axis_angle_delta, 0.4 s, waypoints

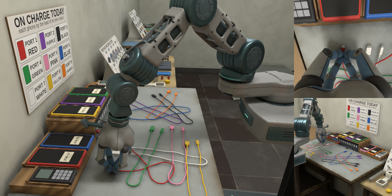R 604 286 22, 14 -1 -99, -71 -69 -10, 2, tips 0 -13 158, 14 0 158, 0 8 157, -9 0 157. Base. Camera 433 862 530, 11 -90 -42, -99 -12 0

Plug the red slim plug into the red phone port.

position: -0.1 0.0 2.4; rotation: 0.35 0.93 -0.10 0.1; gripper: 0.0; thumb: 0.0 2.6 -1.8; index: -3.8 0.0 -2.8; middle: 0.0 -3.3 -2.6; ring: 3.4 0.0 -2.7
base: 0.0 0.0 0.0
